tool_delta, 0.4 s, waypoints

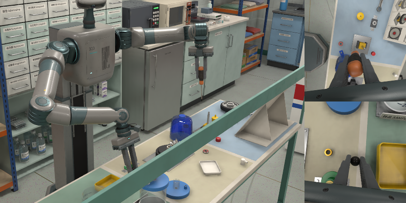R -57 976 1544, 25 94 -23, -67 0 -74, 24. L 292 702 2084, 9 100 -5, 95 -10 -31, 29. Base. Camera 1020, 1 38 92, 100 -3 0

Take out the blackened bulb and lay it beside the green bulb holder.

R499500506501501500492 L500500500500500500490 B500500500
